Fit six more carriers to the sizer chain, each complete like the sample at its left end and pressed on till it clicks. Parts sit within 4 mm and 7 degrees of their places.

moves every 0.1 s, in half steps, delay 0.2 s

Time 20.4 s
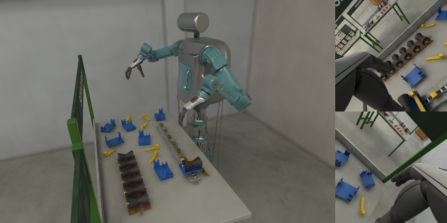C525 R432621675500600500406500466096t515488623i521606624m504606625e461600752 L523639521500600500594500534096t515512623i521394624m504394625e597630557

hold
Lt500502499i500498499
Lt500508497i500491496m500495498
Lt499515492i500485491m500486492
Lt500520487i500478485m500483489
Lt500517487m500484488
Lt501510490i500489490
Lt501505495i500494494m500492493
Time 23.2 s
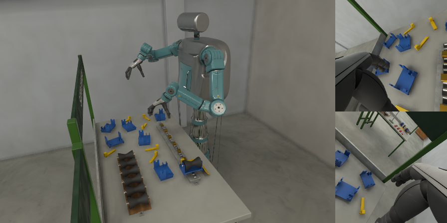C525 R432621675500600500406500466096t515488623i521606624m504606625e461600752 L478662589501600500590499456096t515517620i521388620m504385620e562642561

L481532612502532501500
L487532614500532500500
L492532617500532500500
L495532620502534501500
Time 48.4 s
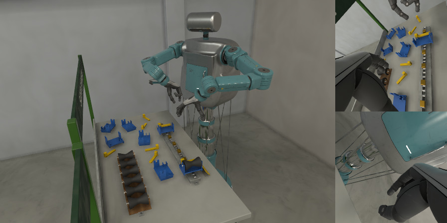C525 R509637588520595475579499561014t515526624i515568626m507544574e463593649 L528637527500600500587500451096t515522618i521385619m505385620e616590532

B488510552
B491508541
B494505529
B497503515
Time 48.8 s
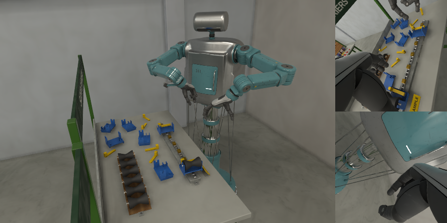C525 R531637579524595479566499575014t515526624i515568626m507544574e474593630 L562637523500600500595500468096t515522618i521385619m505385620e646590545

hold
hold
hold
hold
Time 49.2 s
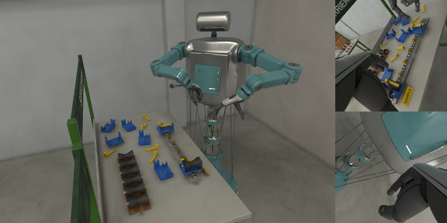C525 R538637577526595481562499578014t515526624i515568626m507544574e478593625 L571637523500600500596500473096t515522618i521385619m505385620e655590549

hold
hold
hold
hold
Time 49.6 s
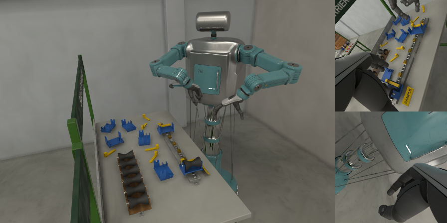C525 R538637577526595481562499578014t515526624i515568626m507544574e478593625 L571637523500600500596500473096t515522618i521385619m505385620e655590549

R500506500e503516500 L500506500e500510500
R500516500e506540502 L500516500e499526502
R500528500e507558500 L500528500e497542500
R500536500e507566500 L500536500e497552500
R500546500e507572500 L500546500e497556500
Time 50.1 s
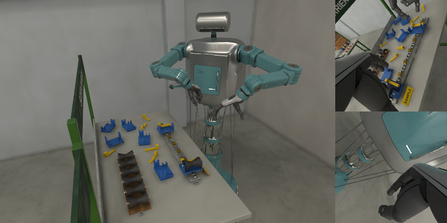C525 R538639578526595481562499578014t515526624i515568626m507544574e478597626 L571639523500600500596500473096t515522618i521385619m505385620e654592549

R501550498e508570499 L500552500e497556500
R501550498e506566499 L501550498e498554499
R500544500e502560497 L500546500e498552499
R500542500e501558498 L500542500e500550497
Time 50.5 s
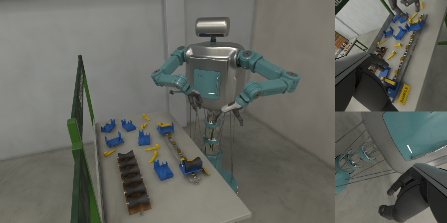C525 R538648577526595481562499578014t515526624i515568626m507544574e480611626 L571648523500600500596500473096t515522618i521385619m505385620e654603549

R500542500e502556497 L500542500e500550497
R500544500e501556498 L500544500e500548497
R500542500e500554497 L500542500e500548497
R500542500e500556497 L500542500e500548497
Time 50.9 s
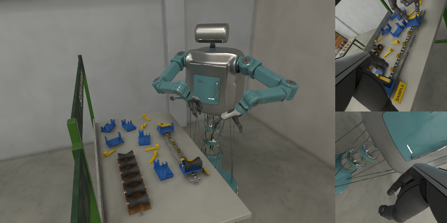C525 R538657577526595481562499578014t515526624i515568626m507544574e480624625 L571658523500600500596500473096t515522618i521385619m505385620e654614549

R500544500e501556496 L500544500e500548497
R500542500e501554496 L500544500e500548497
R500540500e498550496 L501540498e500544497
R500540500e498552496 L501540498e500544497
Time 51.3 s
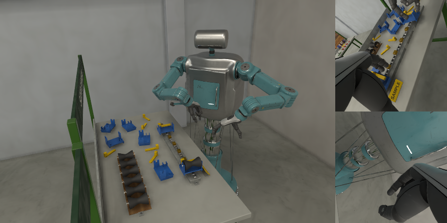C525 R538667577526595481562499578014t515526624i515568626m507544574e480636625 L571667523500600500596500473096t515522618i521385619m505385620e654624549

R500542500e499554494 L500542500501500498500e500546497
R500542500e499554494 L499542502e501546496
R500544500e499554494 L500542500e501546496
R500542500e499554494 L500542500e502546497
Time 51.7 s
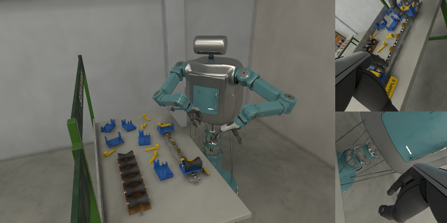C525 R537675577526595480562499578014t515526624i515568626m507544574e480647624 L571676523500600500596500473096t515522618i521385619m505385620e654634548

R500540500e499554494 L500540500e502546497
R500540500e499554494 L500540500e502546497
R500540500e497554493 L500538500e502546497
R500534500e497552490 L500532500e502544497
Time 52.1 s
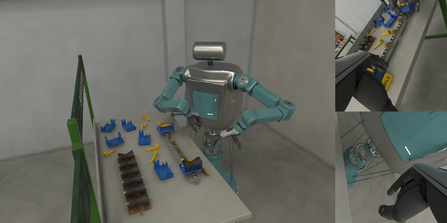C525 R537685577526595480562499578014t515526624i515568626m507544574e479661622 L571685523501600500596499473096t515522618i521385619m505385620e655646547

R500522500e499542492 L500524500499500502500e502538497
R500510500e502526494 L500512500e503524500
Le500510500
R502502501
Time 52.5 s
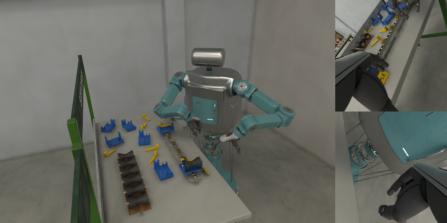C525 R537691577526595481562499578014t515526624i515568626m507544574e479668621 L571691523500600500596500473096t515522618i521385619m505385620e655652547

hold
L500502500
hold
Rt500499500
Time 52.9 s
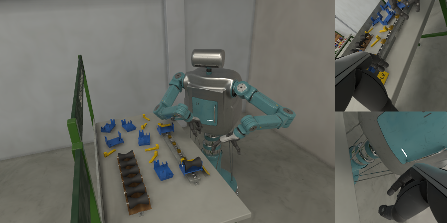C525 R538691577526595480562499578014t515526624i515568626m507544574e479670621 L571691523500600500596500473096t515522618i521385619m505385620e655653547

Rt500492502i500510500m499501505
Rt499472501i500531497m498512523
Rt499454494i502546490m497546540
Rt500447482i502547484m497577530
Rt500461481i506534484m499576511
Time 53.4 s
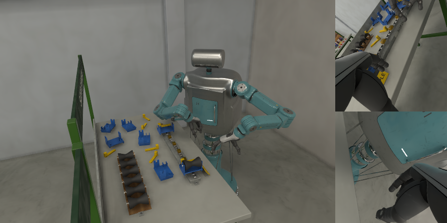C525 R538691577526595481562499578041t514511626i515586625m506548588e479670621 L571691523500600500596500473096t515522618i521385619m505385620e655653547

Rt499480487i505519489m501549494
Rt501493494
Rt501498497
R496500502500502500500t501503503i500497503m500498503
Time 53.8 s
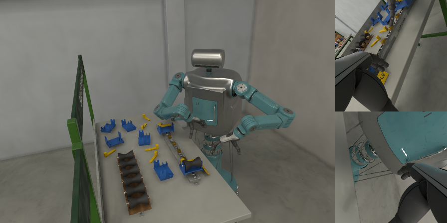C525 R538691577526595481562499578096t514465608i520628608m504628610e479670621 L571691523500600500596500473096t515522618i521385619m505385620e655653547

R478494504502516501500t500510508i500491508m500491508e468488517
R455490507503532502500t500512509i500488510m500488510e437474533
R437486511504546505500t500511507i500488508m500488508e420472549
R429486516506554505500i500493505m500494504e426484558
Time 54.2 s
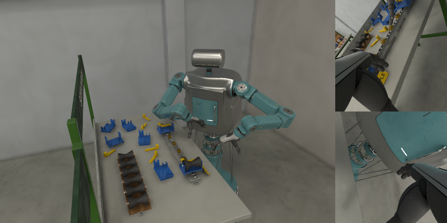C525 R535690578523595479568499573096t515470612i521624612m504625613e477669622 L571691523500600500596500473096t515522618i521385619m505385620e655653547

R425482515508556503500t500501502i500498501m500499500
R423482514508556503500t500496497i500497501m500500499
R423484514508558503500i500499500m500499501
R423484514508558503500t500500499
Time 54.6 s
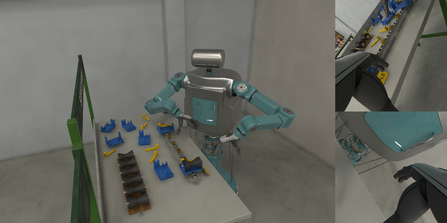C525 R519687581512597477591499542096t515478618i521616618m504617619e462665633 L571691523500600500596500473096t515522618i521385619m505385620e655653547

R422482513509558501500t500504502e466498564
R422482513507558500500i500501500
R422484513508556499500t500504502i500497502m500497501
R422486513508556499500t500499500i500500501m500500501
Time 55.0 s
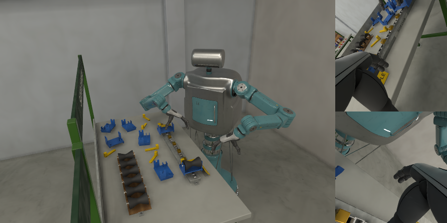C525 R503684584501598480600499501096t515477617i521615618m504616620e453664647 L571691523500600500596500473096t515522618i521385619m505385620e655653547

R422494513508558499500t500501500m500499500
R422502513508558499500t501500500m500501500
R420508511507558497500
R420512511507558497500
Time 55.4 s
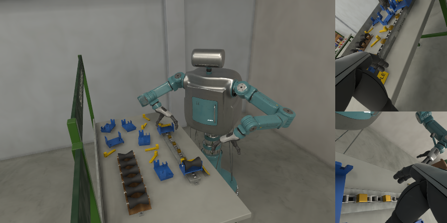C525 R486681587495599486592499460096t515479618i521615619m504615620e447662660 L571691523500600500596500473096t515522618i521385619m505385620e655653547

R419514513506556495500t499500500
R419514513506556495500t499500500
R419516513505558494500
R420514511504558495500
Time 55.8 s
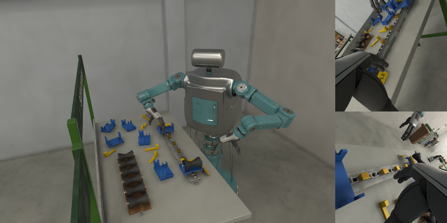C525 R467684590494600495564500423096t515479618i521615619m504615620e445659676 L571691523500600500596500473096t515522618i521385619m505385620e655653547

R422514513504556495500
R425514512504554495500
R430512511502550494500
R443510511502540494500
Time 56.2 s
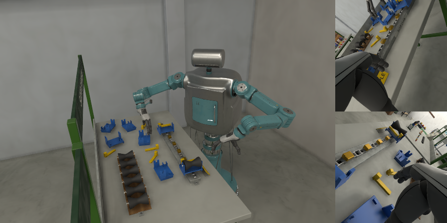C525 R453687592497600499533500406096t515479618i521615619m504615620e444658683 L571691523500600500596500473096t515522618i521385619m505385620e655653547

R468506507500524497500
R489502502
hold
hold
